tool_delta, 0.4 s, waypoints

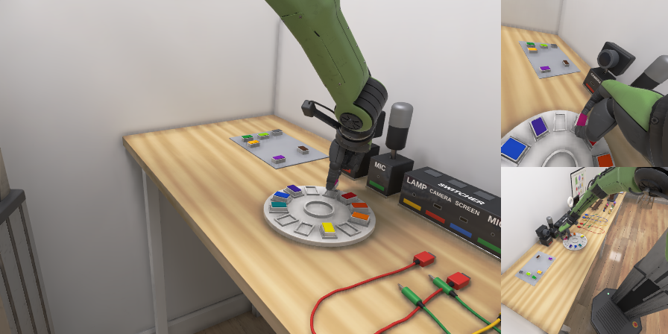R 183 350 737, -16 98 8, 44 0 90, 15, tips 15 24 124, 15 64 125, 7 45 63, -10 42 56. Base. Camera 1245, 1 41 91, 100 -3 0

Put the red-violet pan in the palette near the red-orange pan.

R499500506498498501485t501514497i502487496m500500500r500499500 B500500500
